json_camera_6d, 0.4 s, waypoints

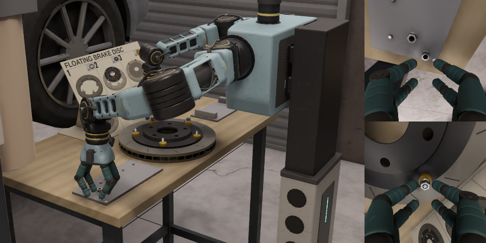R -105 -28 1896, -1 90 44, -100 1 -3, 21, tips 19 -19 131, 19 18 131, -19 18 131, -19 -19 131. L -222 181 1398, -3 97 25, 95 11 -29, 25, tips 19 21 131, 19 -21 131, -19 -20 131, -19 20 131. Base. Camera 1546, 0 -94 -35
{"right": {"position": [-0.105, -0.028, 1.896], "rotation": [0.025, 0.443, -0.896, -1.000, 0.005, -0.026], "gripper": 0.021, "thumb": [0.019, -0.019, 0.131], "index": [0.019, 0.018, 0.131], "middle": [-0.019, 0.018, 0.131], "ring": [-0.019, -0.019, 0.131]}, "left": {"position": [-0.222, 0.181, 1.398], "rotation": [0.308, -0.232, 0.923, 0.951, 0.106, -0.290], "gripper": 0.025, "thumb": [0.019, 0.021, 0.131], "index": [0.019, -0.021, 0.131], "middle": [-0.019, -0.020, 0.131], "ring": [-0.019, 0.020, 0.131]}, "base": [0.000, 0.000, 0.000]}

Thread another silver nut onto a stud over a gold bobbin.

{"right": {"position": [-0.105, -0.028, 1.895], "rotation": [0.025, 0.443, -0.896, -1.000, 0.005, -0.026], "gripper": 0.021, "thumb": [0.019, -0.018, 0.131], "index": [0.019, 0.018, 0.131], "middle": [-0.019, 0.019, 0.131], "ring": [-0.019, -0.019, 0.131]}, "left": {"position": [-0.221, 0.181, 1.400], "rotation": [0.311, -0.230, 0.922, 0.950, 0.108, -0.293], "gripper": 0.025, "thumb": [0.019, 0.020, 0.131], "index": [0.019, -0.021, 0.131], "middle": [-0.019, -0.020, 0.131], "ring": [-0.019, 0.021, 0.131]}, "base": [0.000, 0.000, 0.000]}
